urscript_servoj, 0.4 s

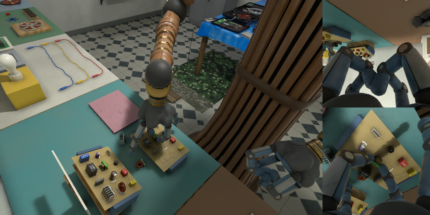R joints 46 30 -98 93 31 -88 -48, 508 -49 61, 1 2 -100, -18 98 2, 19, tips 0 -20 178, 115 0 177, 1 19 178, -116 0 177. L joints -32 -48 23 122 29 -27 -60, 397 274 138, 73 -26 -63, -18 82 -54, 0, tips 0 5 97, 6 -5 109, 0 -13 126, -9 4 120. Torso joints 614. Base. Camera 756 315 652, -42 -58 -70, -84 53 6
servoj([0.8072, 0.5190, -1.7144, 1.6160, 0.5385, -1.5288, -0.8414]) # right
rq_move(231) # right
set_thumb([0.000, -0.020, 0.178]) # right
set_index([0.115, 0.000, 0.177]) # right
set_middle([0.001, 0.019, 0.178]) # right
set_ring([-0.116, 0.000, 0.177]) # right
servoj([-0.5613, -0.8446, 0.3936, 2.1270, 0.5069, -0.4761, -1.0538]) # left
rq_move(255) # left
set_thumb([0.000, 0.005, 0.097]) # left
set_index([0.006, -0.005, 0.109]) # left
set_middle([0.000, -0.013, 0.126]) # left
set_ring([-0.009, 0.004, 0.120]) # left
set_torso([0.614])
set_base([0.000, 0.000, 0.0000])

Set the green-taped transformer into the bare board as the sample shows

servoj([0.8119, 0.5204, -1.7168, 1.6253, 0.5389, -1.5357, -0.8393]) # right
rq_move(249) # right
set_thumb([0.000, -0.013, 0.174]) # right
set_middle([0.000, 0.007, 0.173]) # right
servoj([-0.5606, -0.8460, 0.3931, 2.1286, 0.5068, -0.4758, -1.0537]) # left
set_thumb([0.000, 0.008, 0.162]) # left
set_index([0.008, 0.000, 0.026]) # left
set_middle([0.000, -0.008, 0.025]) # left
set_ring([-0.014, -0.002, 0.023]) # left
